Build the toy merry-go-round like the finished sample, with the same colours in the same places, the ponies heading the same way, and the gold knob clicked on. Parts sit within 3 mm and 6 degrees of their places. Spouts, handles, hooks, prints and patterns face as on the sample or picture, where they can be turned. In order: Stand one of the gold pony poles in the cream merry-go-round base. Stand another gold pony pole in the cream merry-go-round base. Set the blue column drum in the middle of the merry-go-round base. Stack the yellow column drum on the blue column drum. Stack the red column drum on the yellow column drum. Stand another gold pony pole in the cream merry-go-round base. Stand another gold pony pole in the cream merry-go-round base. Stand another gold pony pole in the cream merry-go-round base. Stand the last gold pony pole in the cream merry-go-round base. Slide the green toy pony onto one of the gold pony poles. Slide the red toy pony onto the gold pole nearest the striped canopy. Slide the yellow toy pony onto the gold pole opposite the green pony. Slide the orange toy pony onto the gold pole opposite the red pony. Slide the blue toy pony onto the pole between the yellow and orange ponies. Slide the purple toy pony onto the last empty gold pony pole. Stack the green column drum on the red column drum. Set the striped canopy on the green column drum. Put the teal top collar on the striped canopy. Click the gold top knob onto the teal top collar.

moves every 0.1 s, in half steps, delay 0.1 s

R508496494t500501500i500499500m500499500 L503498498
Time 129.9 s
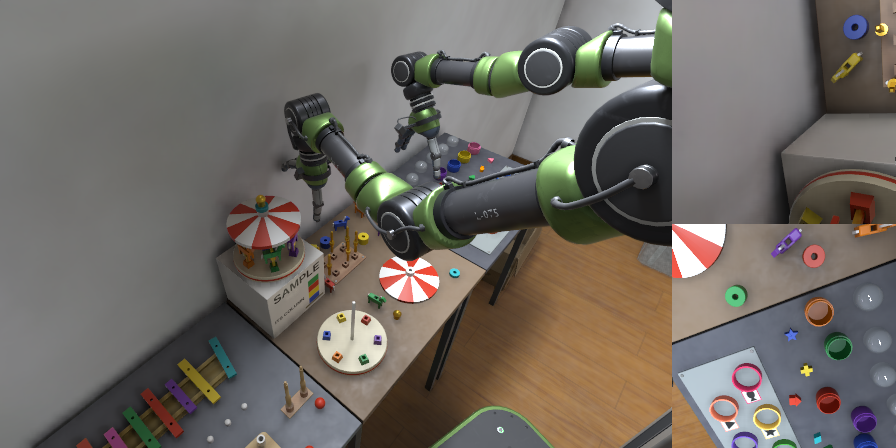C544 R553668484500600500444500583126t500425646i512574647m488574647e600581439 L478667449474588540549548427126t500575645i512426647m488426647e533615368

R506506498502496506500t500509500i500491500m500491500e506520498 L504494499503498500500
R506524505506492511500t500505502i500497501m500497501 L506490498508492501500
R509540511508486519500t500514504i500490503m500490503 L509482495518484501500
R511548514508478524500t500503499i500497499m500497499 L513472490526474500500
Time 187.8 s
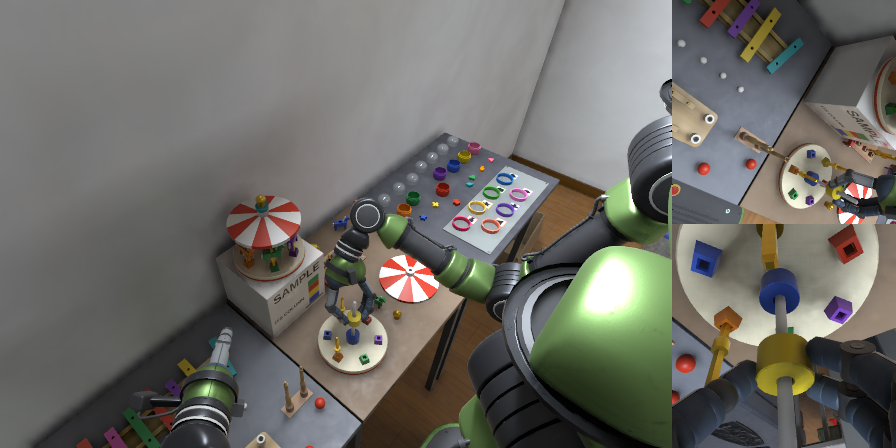C544 R509705384518591463591500542024t500479645i512521647m488519647e592679381 L456649316479581555515448584126t500575645i512426647m488426647e520679281

R503560500
R504548499
R503534500
R503520500
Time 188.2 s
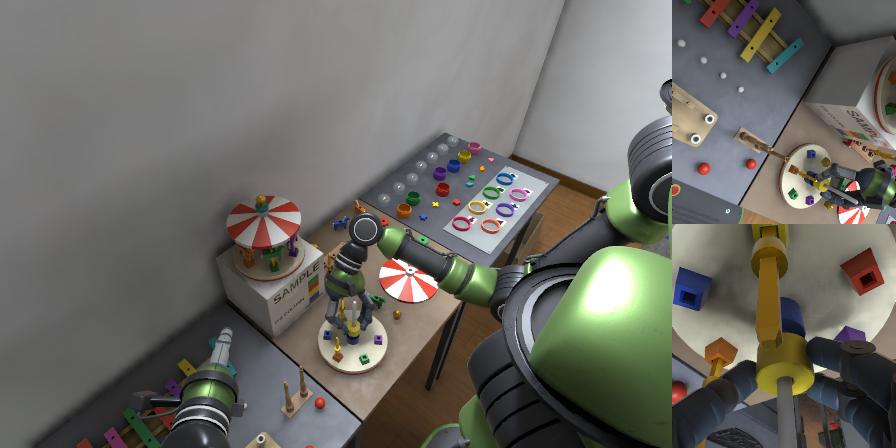C544 R509716384518591463591500542024t500479645i512521647m488519647e594679380 L456649316479581555515448584126t500575645i512426647m488426647e520679281

hold
hold
Ri500493498
Rt500510496m500490496
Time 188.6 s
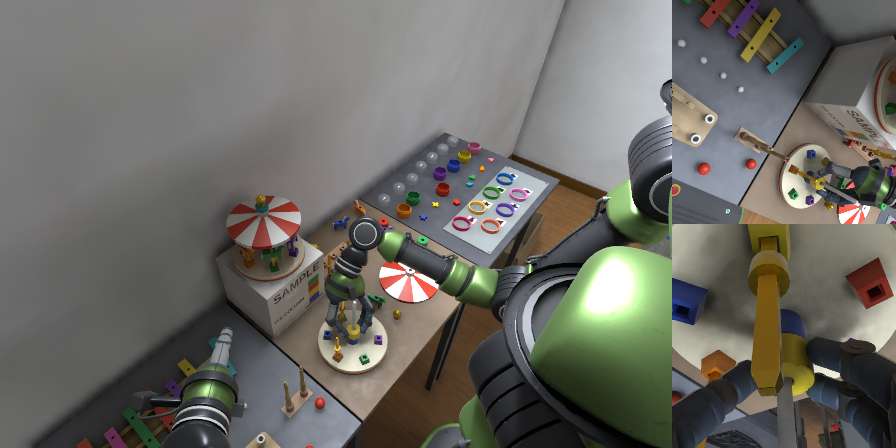C544 R509717384517591463591500542024t500479645i512521647m488519646e594679380 L456649316479581555515448584126t500575645i512426647m488426647e520679281

Rt500512496i500491497m500489496
Rt500509497i500493498m500491497
Rt500503499i500498499m500497499
Rt500499500i500501500m500501500
Rt500498500i500503500m500503500
Rt500497500i500504500m500504500
Rt500496500i500505500m500504500
Rt500496500i500503500m500505500
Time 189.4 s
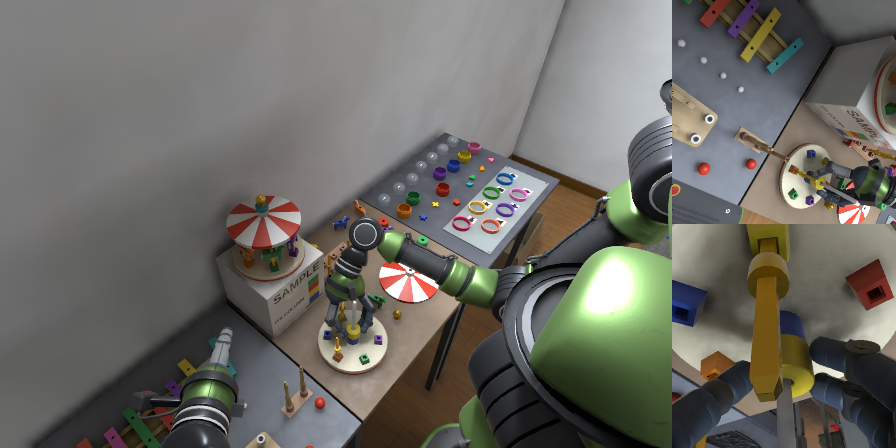C544 R509718384518591463591500542031t500475645i512524646m488523646e595680380 L456649316479581555515448584126t500575645i512426647m488426647e520679281

hold
R501494502
R499474508
R493450521500502503500
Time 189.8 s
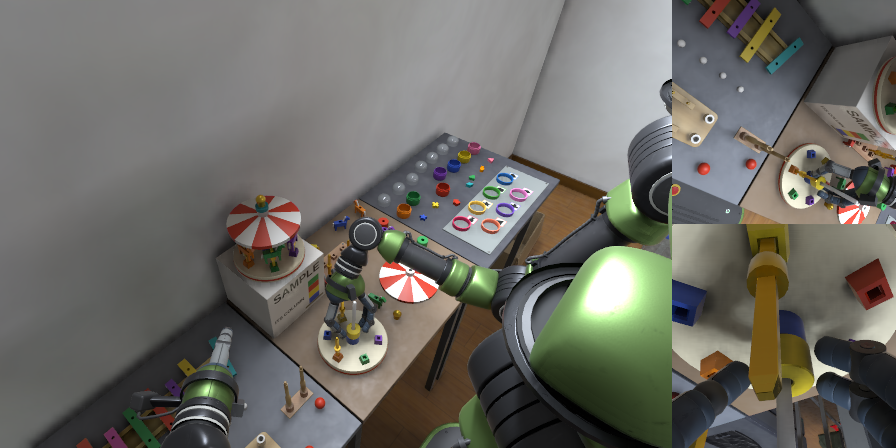C544 R509717384518591463591500542036t500473645i512526646m488526646e595679380 L456649316479581555515448584126t500575645i512426647m488426647e520679281

R491422540502508506500
R493404559503514510500
R502402587507522512500
R511412613508528514500
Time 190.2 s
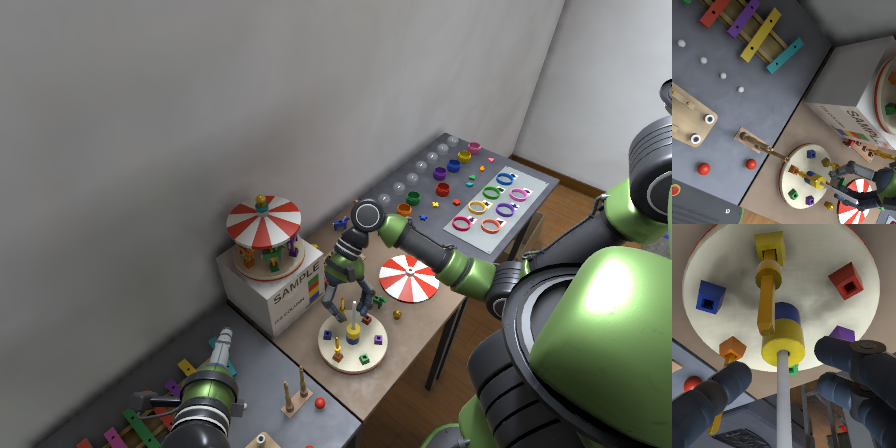C544 R507704392511592463593503536037t500473645i512526646m488526646e592678383 L456649316479581555515448584126t500575645i512426647m488426647e520679281

R523434634513530513500
R532456645517530512500t500498500i500502500m500502500
R541478651522528508500
R545494652525526506500
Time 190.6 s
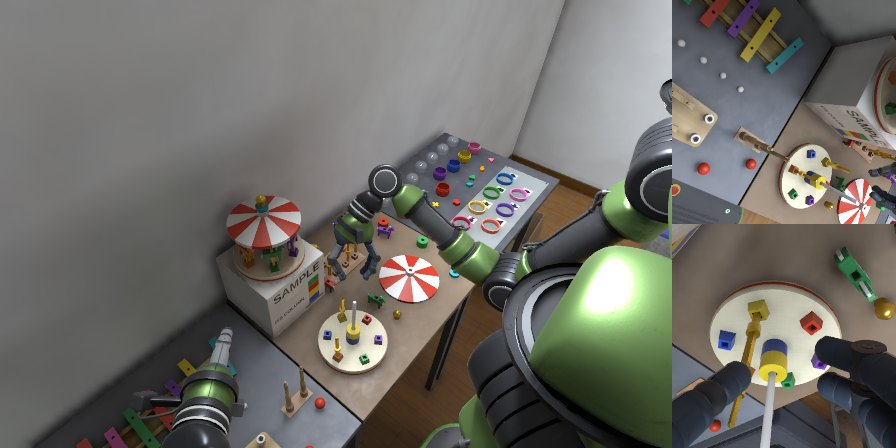C544 R510696411500595468597507523038t500472645i512526646m488527646e593678387 L456649316479581555515448584126t500575645i512426647m488426647e520679281

R548506653528524504500
R549516652530522502500
R551524650533520500500
R552530649534520499500
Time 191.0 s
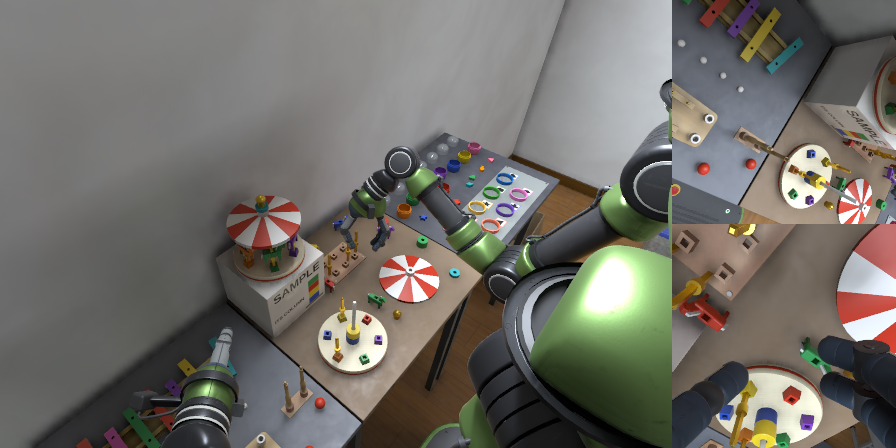C544 R517697436495598483599507511040t500471645i512528646m488528646e595677392 L457649316479581555515448584126t500575645i512426647m488426647e520679281

R551536648536518497500
R553542646538518496500
R552550642540516497500
R552556639544516494500
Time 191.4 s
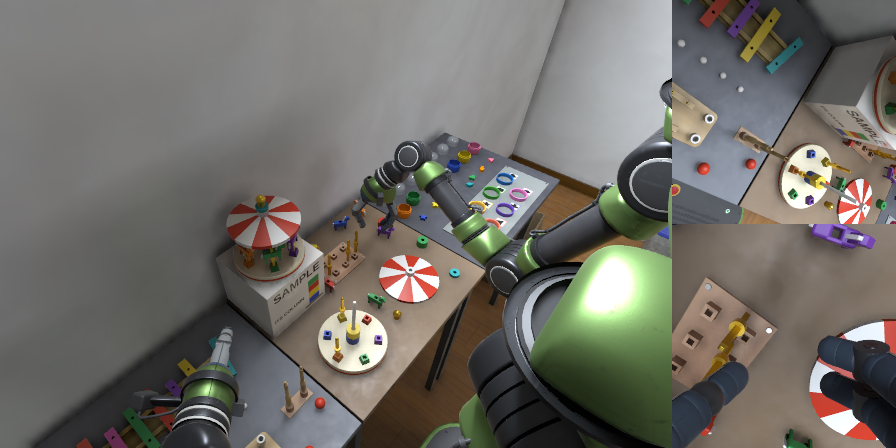C544 R525703460495600502600505502040t500471645i512528646m488528646e597677396 L457649317479581555515448584126t500575645i512426647m488426647e520679281

R549564629548516493500
R544568615549516492500
R533568585547514492500
R522560554541512494500
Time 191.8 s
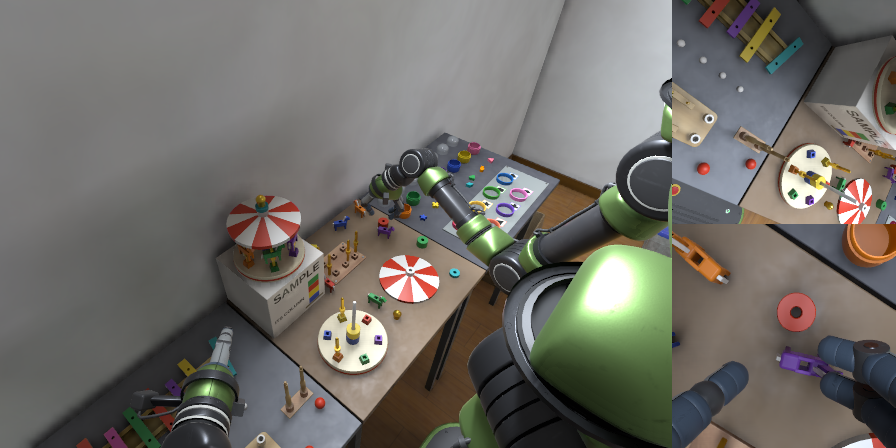C544 R532713480500597526600502494040t500471645i512528646m488528646e600677397 L457649317479581554515448584126t500575645i512426647m488426647e520679281

R511542527529508495500
hold
R502508503
hold
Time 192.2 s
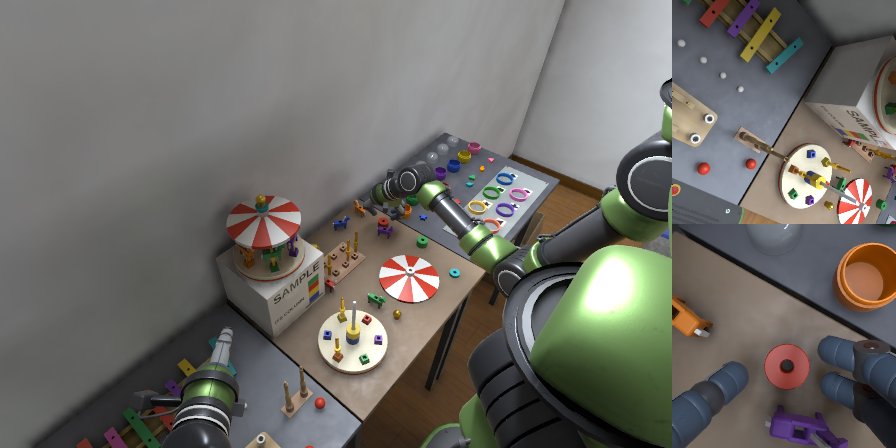C544 R534719486504592540599500489040t500471645i512528646m488528646e602679394 L457649316479581554515448584126t500575645i512426647m488426647e520679281

hold
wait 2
R502522499
R500544497
R500556497
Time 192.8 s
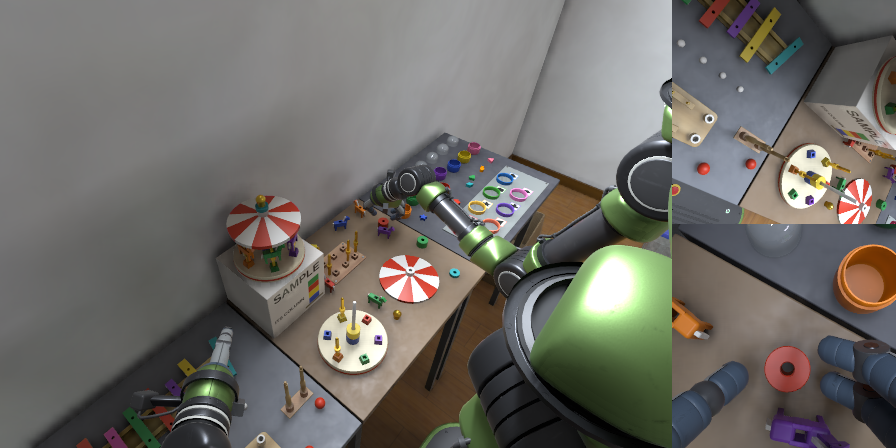C544 R534720486504591540599500489040t500471645i512528646m488528646e602679393 L457649317479581554515448584126t500575645i512426647m488426647e520679281

R502550499
R502534499
hold
hold
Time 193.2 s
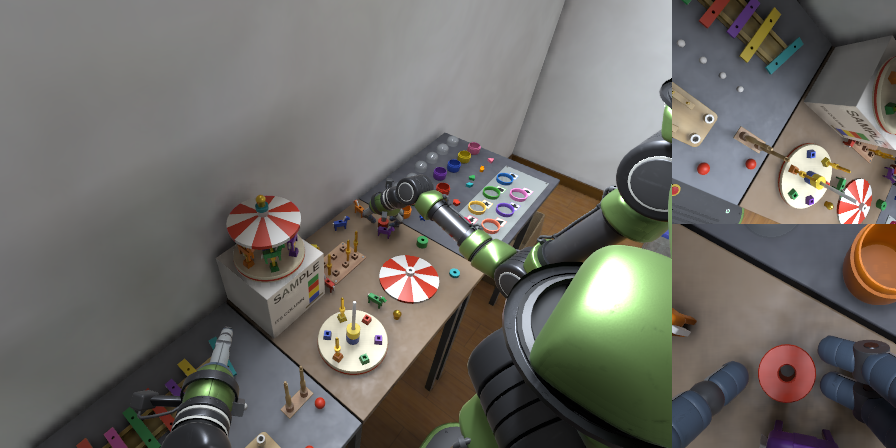C544 R534728486504591540599500489040t500471645i512528646m488528646e602679393 L457649317479581554515448584126t500575645i512426647m488426647e520679281

R502502499t500504500i500496500m500496500
Rt500505500i500495500
hold
Rt500505500i500495500m500496500
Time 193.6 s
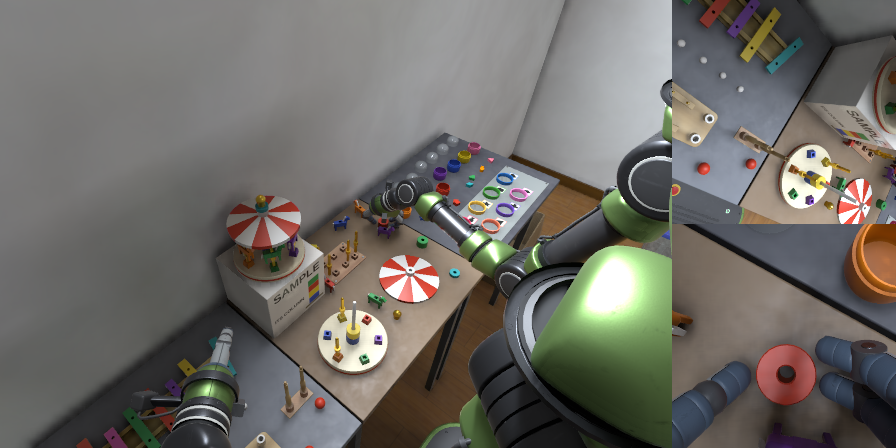C544 R534728486504591541599500489036t500473645i512525646m488527646e602679393 L457649316479581555515448584126t500575645i512426647m488426647e520679281

Rt500505500i500495500m500496500
Ri500495500
Rt500505500i500495500m500496500
Rt500499500i500501500
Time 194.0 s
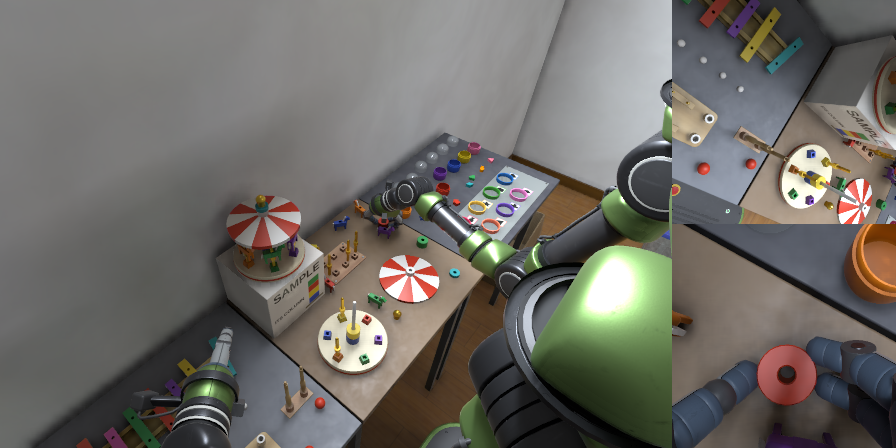C544 R534728486505591540599500489027t500478645i512521647m488524646e602679393 L457649316479581555515448584126t500575645i512426647m488426647e520679281

Ri500501500m500496501
hold
Rm500496501
Rm500495500
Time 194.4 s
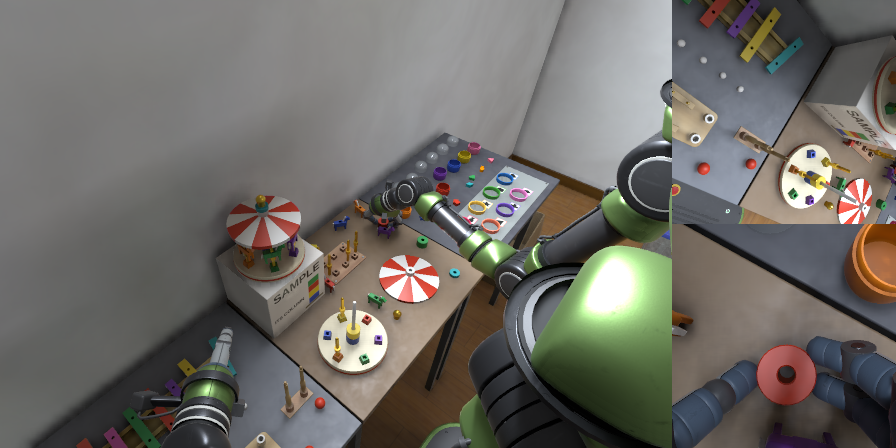C544 R534728486504591540599500489028t500477646i512521647m488522647e602679393 L457649316479581555515448584126t500575645i512426647m488426647e520679281

Rm500494500
Rt500501499i500498499m500498499
Rt500506498i500495498m500496498
Rt500512496i500491497m500492497
